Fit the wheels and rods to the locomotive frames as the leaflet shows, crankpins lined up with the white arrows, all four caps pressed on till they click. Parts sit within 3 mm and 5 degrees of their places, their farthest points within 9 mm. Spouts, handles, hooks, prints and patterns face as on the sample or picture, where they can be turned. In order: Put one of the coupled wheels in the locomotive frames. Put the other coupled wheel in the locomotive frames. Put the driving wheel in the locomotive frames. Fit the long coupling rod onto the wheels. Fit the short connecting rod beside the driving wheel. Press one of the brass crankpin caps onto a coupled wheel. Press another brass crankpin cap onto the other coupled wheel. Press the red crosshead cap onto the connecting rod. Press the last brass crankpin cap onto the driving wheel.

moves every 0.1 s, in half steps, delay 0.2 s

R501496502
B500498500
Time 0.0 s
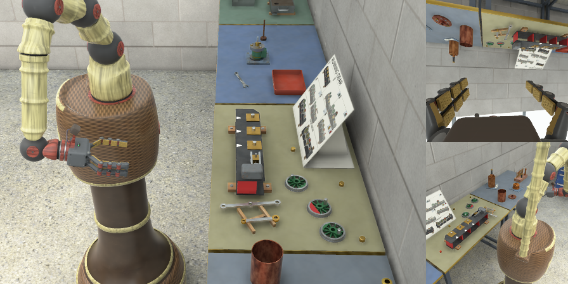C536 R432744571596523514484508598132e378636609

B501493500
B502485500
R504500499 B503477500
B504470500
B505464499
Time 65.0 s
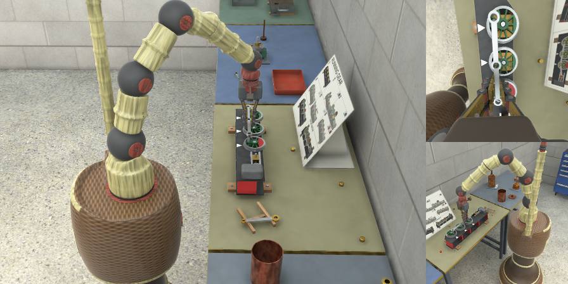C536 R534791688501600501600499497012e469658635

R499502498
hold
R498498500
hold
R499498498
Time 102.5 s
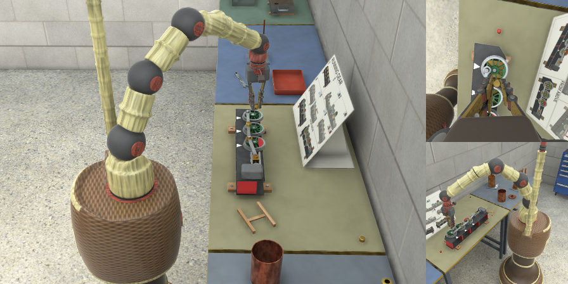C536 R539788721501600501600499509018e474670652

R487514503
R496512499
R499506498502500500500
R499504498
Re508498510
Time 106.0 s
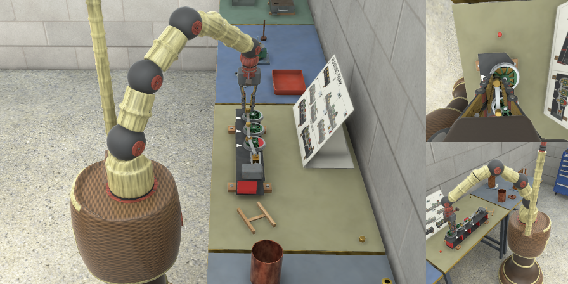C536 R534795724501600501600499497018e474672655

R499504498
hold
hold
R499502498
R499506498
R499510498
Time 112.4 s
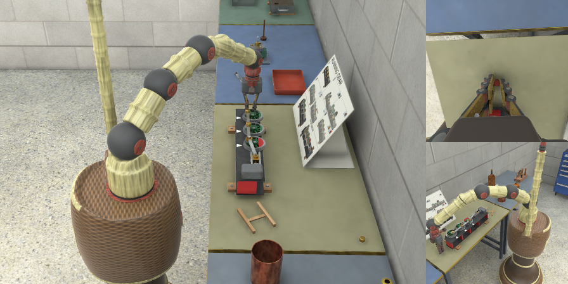C536 R540826759500600501600500497013e485709682

hold
R499480498
R499462498
R499428498
R499404496
R499384494
R498384483
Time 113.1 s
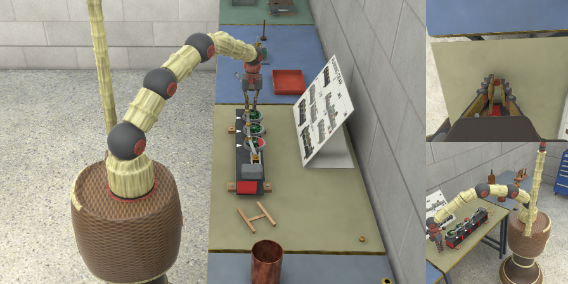C536 R540817759500600502600500498013e483702679

R499392463
R500404438
R501428412
R498450395
R499472385
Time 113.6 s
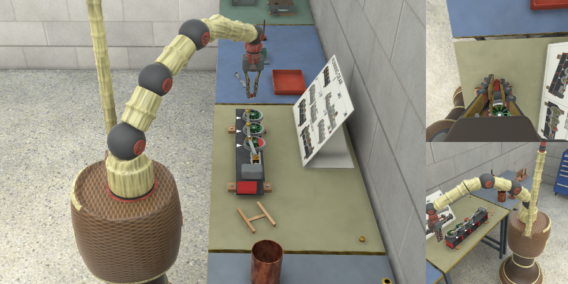C536 R540791750500600502600500498013e479683668

R499484385
R499492383
R499494383
R499494383
R499492383
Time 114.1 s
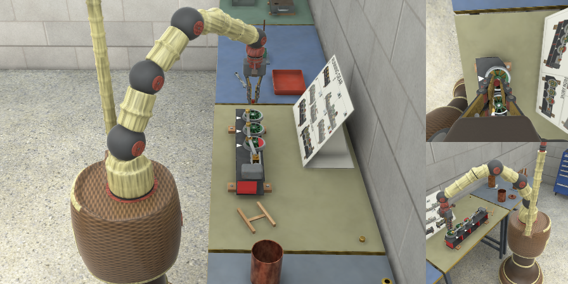C536 R540786722500600502600500497013e474668650

R499492383
R499492383
R499492383
R499492383
R499494383
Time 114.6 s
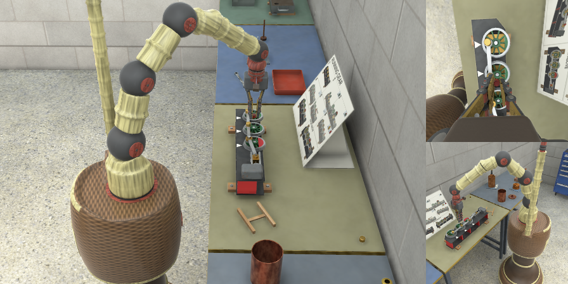C536 R539785692500600502600500497013e470659634

R499494383
R499494383
R499496385
R500498397
R501502412
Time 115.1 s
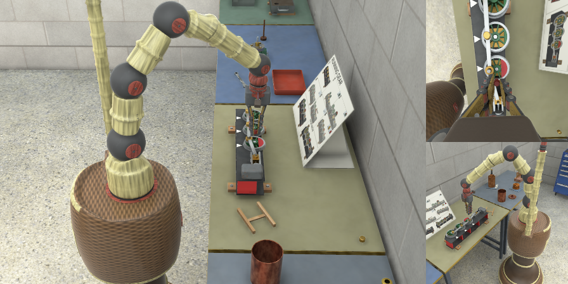C536 R539784666500600502600500498013e465654622

R500510438
R499518461
R500516484
R499512494
R497508497
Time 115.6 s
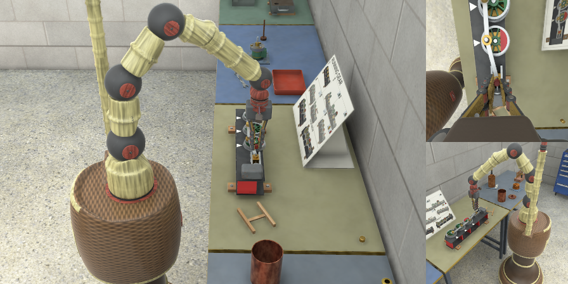C536 R539788646500600501600500497013e464653615

R497504497
R499500498
R499498498
hold
R499498498
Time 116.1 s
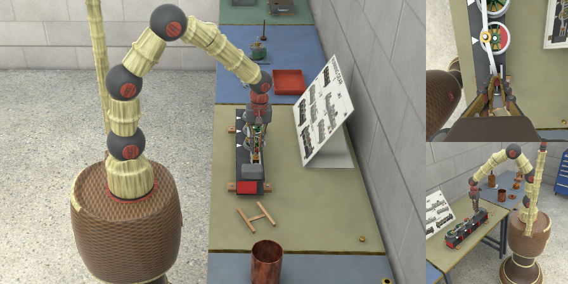C536 R539790646500600501600500497013e464653615

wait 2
R499498498
R499502498
R497506497
R497506497
R499504498
R499502498
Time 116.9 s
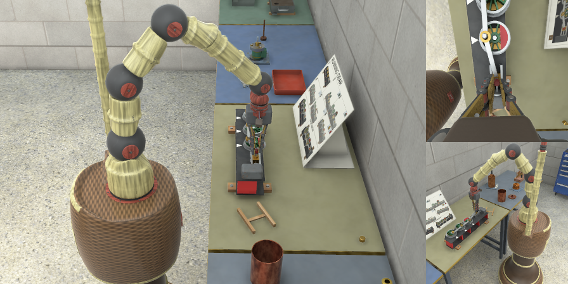C536 R539791646500600501600500497013e465654615

R499502498
R499500496
R497500495
hold
R496500499
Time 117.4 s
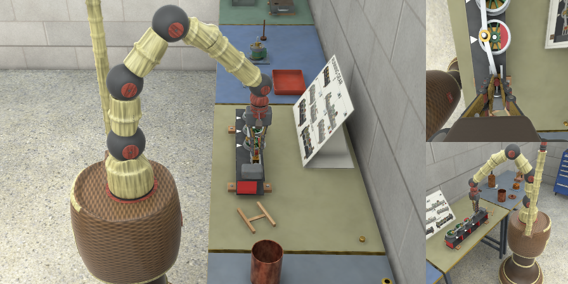C536 R539792646500600501600500497013e466654616

hold
R500500500
hold
R501498496
R499498496
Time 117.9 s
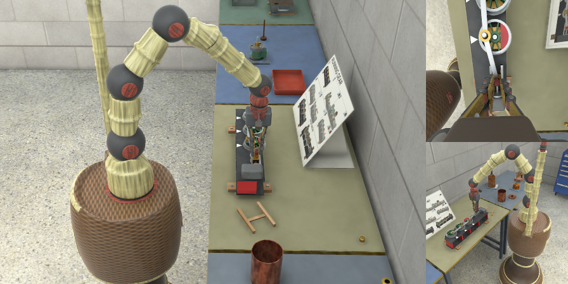C536 R539793646500600501600500497013e466654616

R499500496
R499504498
R499504498
hold
hold
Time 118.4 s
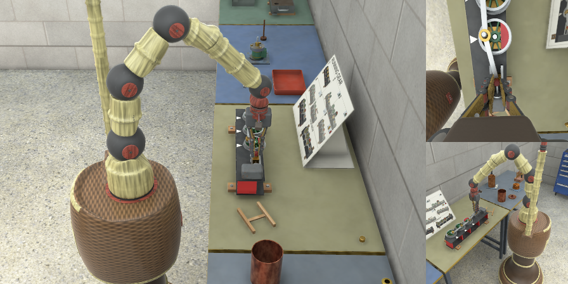C536 R539794646500600501600500497013e467655616

R499502498
R499506498
R499510498
R499514498
R499520498
R500522498
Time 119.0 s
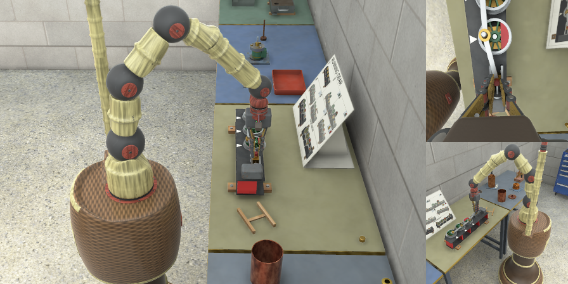C536 R539794646500600501600500497013e467655616

hold
hold
R500510498
R499498498500500500510
R499496498
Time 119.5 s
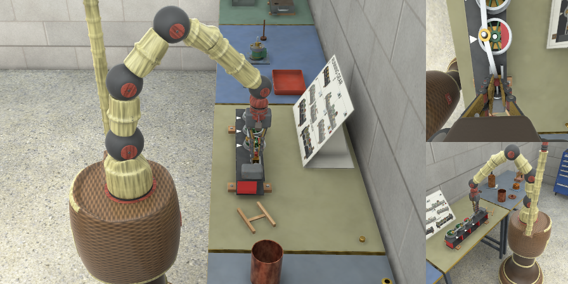C536 R539794646500600501600500497013e468655617

hold
hold
hold
hold
R497494497
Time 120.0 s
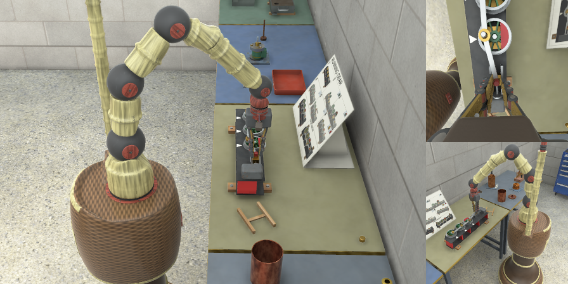C536 R539794646500600501600500497023e467655616

R499480498
R503466495
R519452482
R536450463500498500503
R561466443500496500503
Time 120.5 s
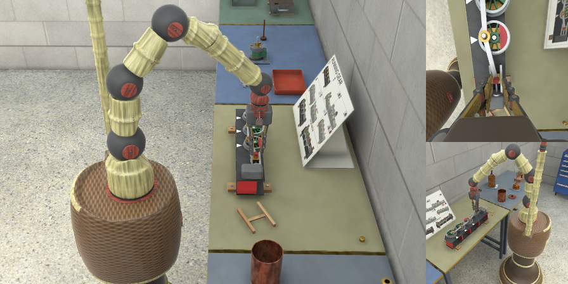C536 R540789645500600501600500497023e465653615

R576492430500496500500
R584514424500496500500
R584522424500494500504
R582524423
R580524423499496498500
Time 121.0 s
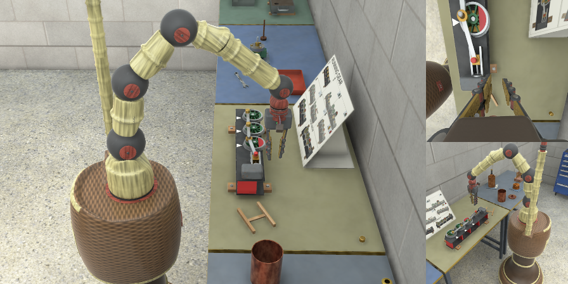C536 R559787628499600502600501501028e476657610

R582524423499496498500
R582524423499494498503
R582526423499494498500
R582526423
R582526423500496498500
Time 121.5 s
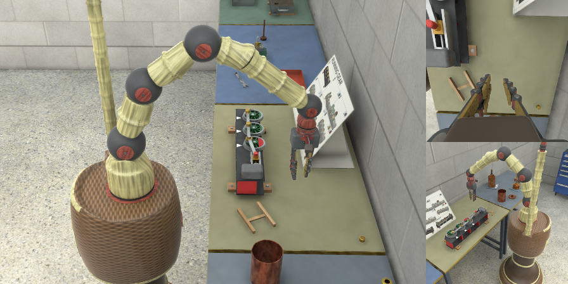C536 R580794608499600501600501506031e493667603

R582526423500494498503
R582526423499494498500
R584524425499496498500
R584526425499496498500
R584526425499496496503
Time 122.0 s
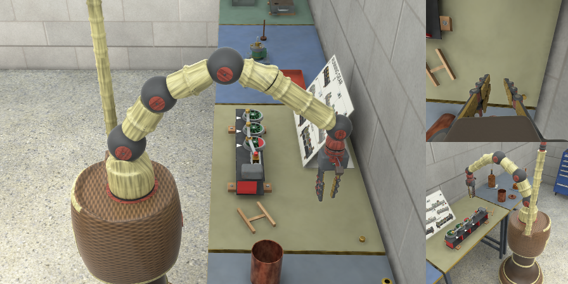C536 R599800590499600501600501509034e506678595

R581528427499494498500
R579528428
R571534435499496498500
R560538447
R539538466
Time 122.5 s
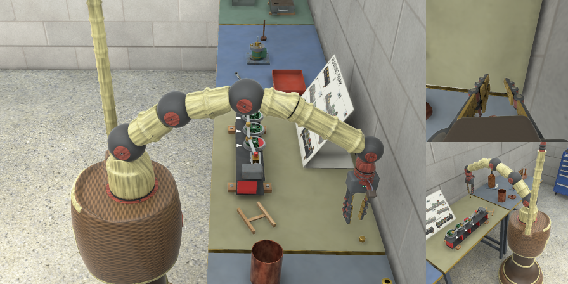C536 R620807571499600501599501513037e521699586

R518534484499498498500
R505524497
R500514502
R497508503500500498500
R495506503
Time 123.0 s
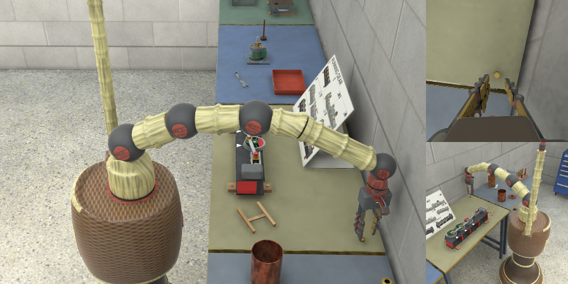C536 R628816564500600501599500515037e528715581

R496502501
R498498501
hold
hold
hold
hold
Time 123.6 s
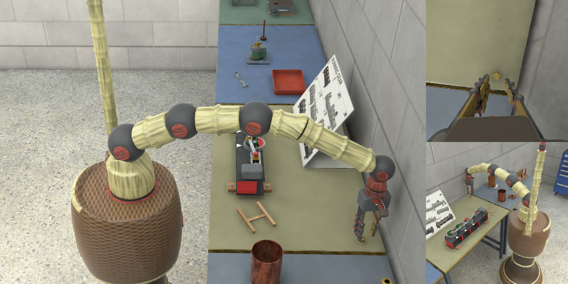C536 R628818564500600501599499515037e528715581

hold
R495496505
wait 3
R496504507
R495512513500500500497
R494524515
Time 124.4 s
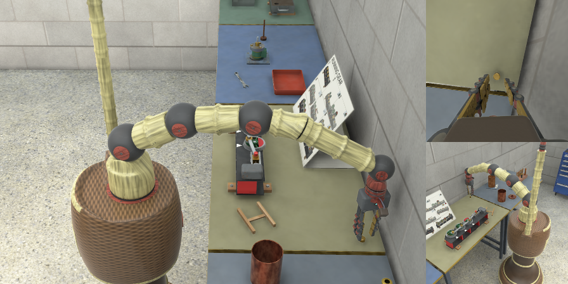C536 R627818565501600501599499515037e528715581

R495530511498500500500
R496526507
R497516503
hold
hold
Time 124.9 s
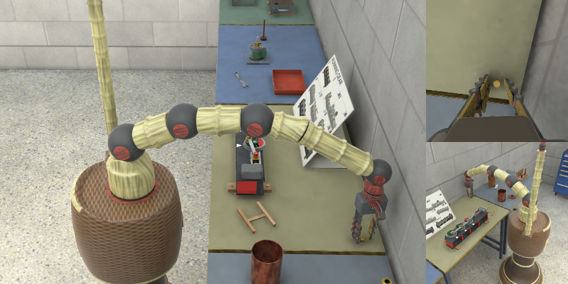C536 R627825567500600500599500515034e529718582

hold
R495496503500500500473
hold
hold
hold
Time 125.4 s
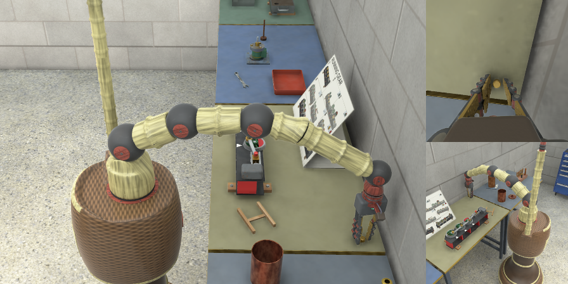C536 R627825567500600500599500515027e529718582

hold
hold
hold
hold
R498482501
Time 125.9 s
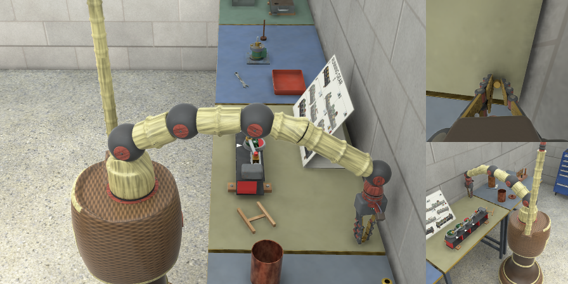C536 R627825567500600500599500515018e529718582

R494464507
R477444525
R456436547500502500500
R437440567500504500500
R430450578
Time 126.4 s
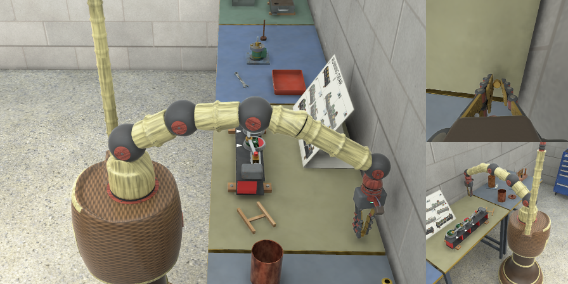C536 R623817571501600500599499514018e525707585

R425464583500504502500
R427468583501504502500
R425472583501504502500
R423470582501504502500
R423470582
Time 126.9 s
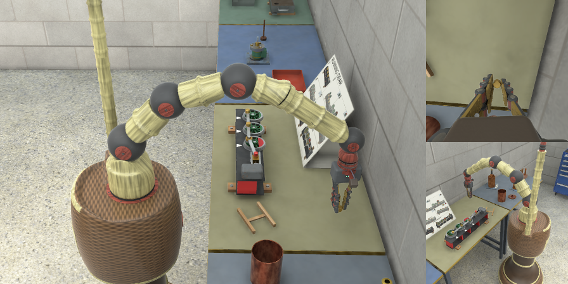C536 R605808592501600500599499511018e513687595

R425470583500504502500
R425472583500504502500
R425472583501504502500
R425470583502504500500
R423470580502504500500
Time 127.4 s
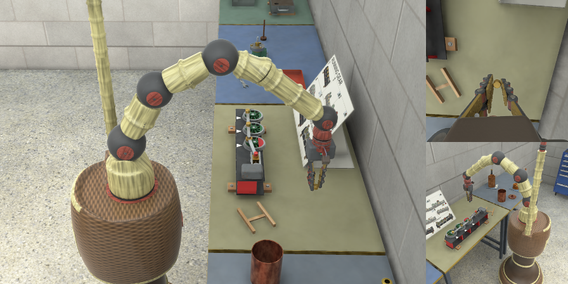C536 R589802611501600500600499508018e502676604

R423472580501504502500
R425472581501504502500
R427472581501504502500
R425472581
R425470581502504500500
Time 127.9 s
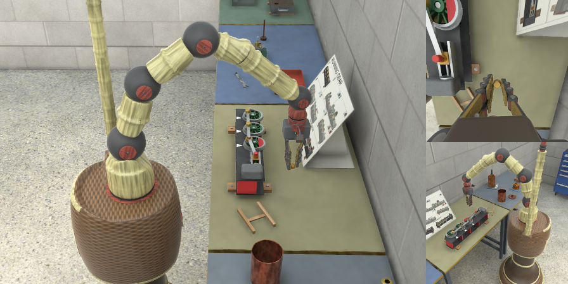C536 R568795635501600500600499504018e485664614

R425470581502504500500
R425470581501504502500
R425472581501504502500
R427474581
R428474579502504500500
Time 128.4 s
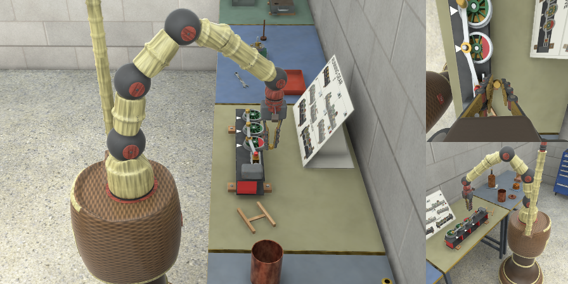C536 R549789656501600501600499500018e472658621

R434480570
R445486559501504502500
R464500541
R478508523
R489514510
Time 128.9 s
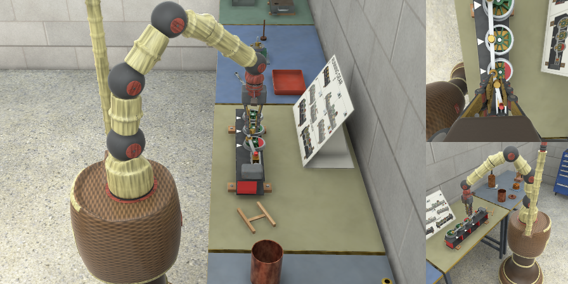C536 R535785673500600501600500498018e464655625

R496510501
R499508498
R499504498
R499502498
hold
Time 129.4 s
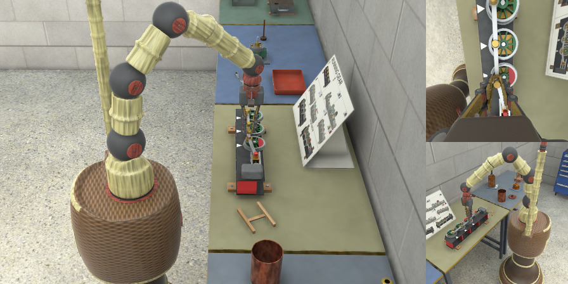C536 R534789675500600501600501497018e465656627

Re512490509
hold
hold
hold
hold
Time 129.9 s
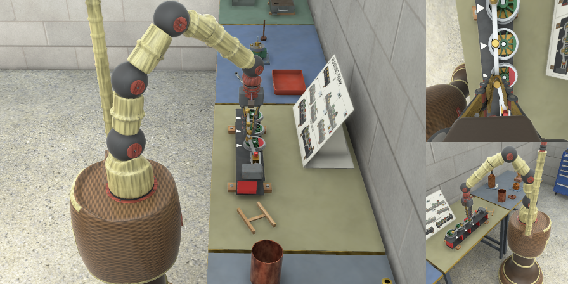C536 R534789675500600501600500497018e466656627

hold
hold
R499498494
hold
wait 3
R499500498
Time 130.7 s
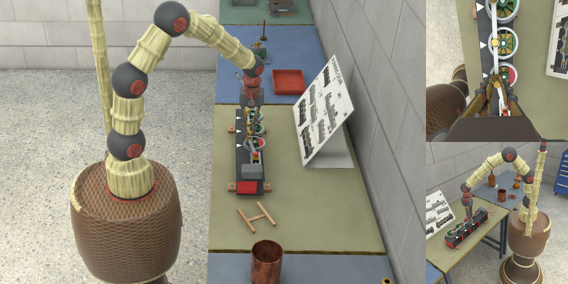C536 R534789675500600501600500497018e466656627

R496504499500500498500
R496506499
R497504497
R497504497
R497504497
hold
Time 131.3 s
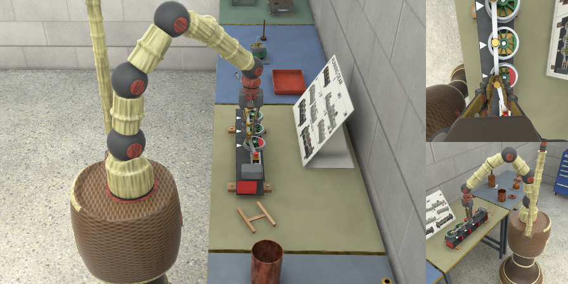C536 R533791675500600501600500497018e466656627

R499500498
hold
R498500500
R500498498
R499498496
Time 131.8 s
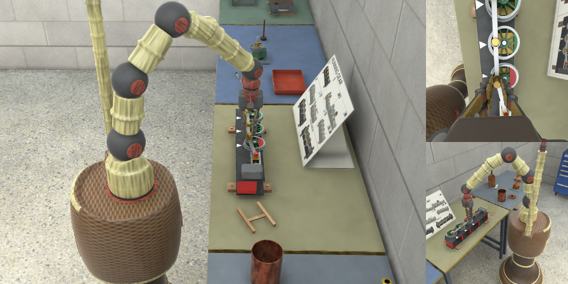C536 R533792675500600501600500497018e466656628

hold
R497500495
R497500497
R497502497
R499504498
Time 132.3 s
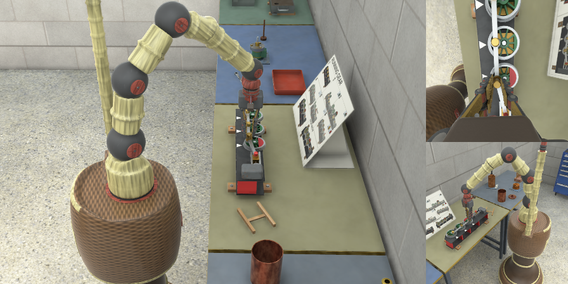C536 R533792675500600502600500497018e467657628

R499508498
hold
hold
hold
R499500498
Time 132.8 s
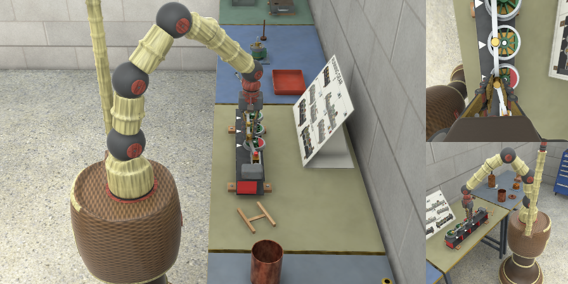C536 R533794675500600501600500497018e467657628

R499504498
R499508498
R499514498
R499518498
R499520498
R499522498
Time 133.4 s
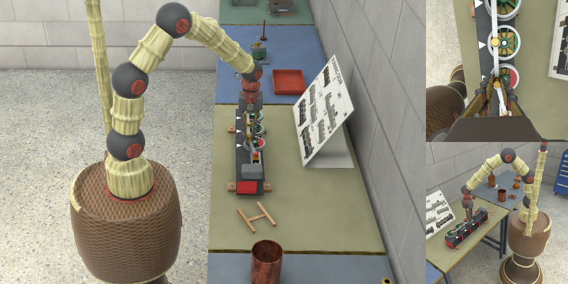C536 R533794675500600501600500497018e468658629

hold
hold
R499508498
R499498498500500500510
R499496498
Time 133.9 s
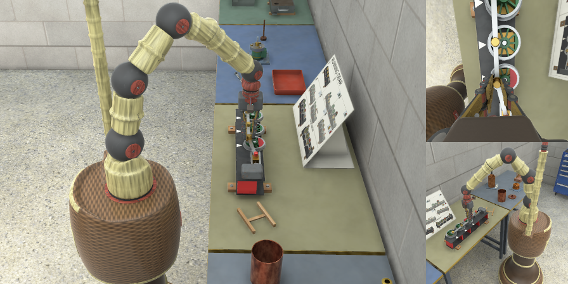C536 R533794675500600501600500497018e468658629

hold
hold
hold
hold
R497492497
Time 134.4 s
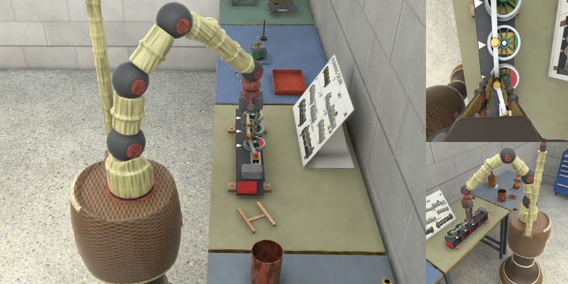C536 R534794675500600501600500497027e468657629

R497482497
R497466495500500500506
R495438488500504500500
R489414477500508500519
R484402463500512498500
